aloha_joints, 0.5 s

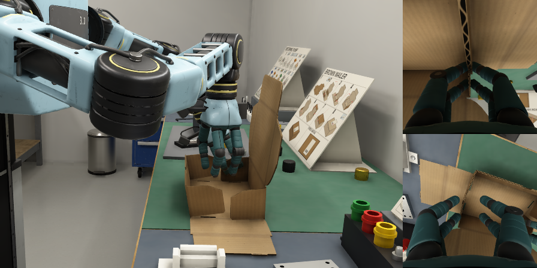R joints 71 25 -74 104 -107 101 140, 428 -46 111, 2 -1 -100, -42 91 -2, 34, tips 19 -25 131, 19 25 131, -19 26 131, -19 -25 131. L joints 63 56 -87 127 -143 79 172, 454 177 45, 48 5 -87, -10 100 0, 0, tips 19 5 130, 19 -7 131, -19 -6 130, -19 6 130. Torso joints 733. Base. Camera 458 -860 357, -8 97 -22, 99 9 4
[1.104, 0.969, -1.517, 2.222, -2.490, 1.381, 3.010, 0.00, 0.019, 0.005, 0.130, 0.019, -0.007, 0.131, -0.019, -0.006, 0.130, -0.019, 0.006, 0.130, 1.239, 0.435, -1.298, 1.816, -1.863, 1.768, 2.443, 0.31, 0.019, -0.025, 0.131, 0.019, 0.025, 0.131, -0.019, 0.026, 0.131, -0.019, -0.025, 0.131, 0.733, 0.000, 0.000, 0.000]

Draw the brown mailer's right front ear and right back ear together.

[1.103, 0.966, -1.519, 2.215, -2.491, 1.381, 3.007, 0.00, 0.019, -0.023, 0.111, 0.019, 0.032, 0.097, -0.019, 0.031, 0.101, -0.019, -0.031, 0.098, 1.232, 0.429, -1.252, 1.734, -1.855, 1.783, 2.696, 0.31, 0.019, -0.025, 0.130, 0.019, 0.025, 0.131, -0.019, 0.026, 0.131, -0.019, -0.025, 0.132, 0.733, 0.000, 0.000, 0.000]
